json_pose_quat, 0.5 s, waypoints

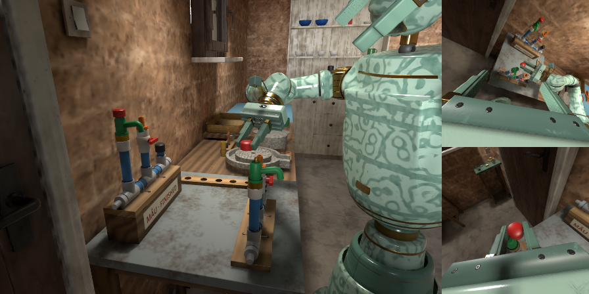R 531 30 1048, 62 57 -53, 67 -74 -1, 30. L 436 237 1285, 48 -48 -73, -32 -87 36, 110. Base. Camera 729 627 1242, -21 -93 -31, -98 22 -1
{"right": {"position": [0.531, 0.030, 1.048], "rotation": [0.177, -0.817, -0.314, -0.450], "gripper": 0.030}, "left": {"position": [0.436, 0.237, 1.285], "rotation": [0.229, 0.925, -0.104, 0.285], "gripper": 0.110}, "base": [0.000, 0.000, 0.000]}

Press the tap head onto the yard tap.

{"right": {"position": [0.515, 0.050, 1.042], "rotation": [0.186, -0.812, -0.329, -0.445], "gripper": 0.020}, "left": {"position": [0.436, 0.236, 1.285], "rotation": [0.229, 0.925, -0.104, 0.286]}}
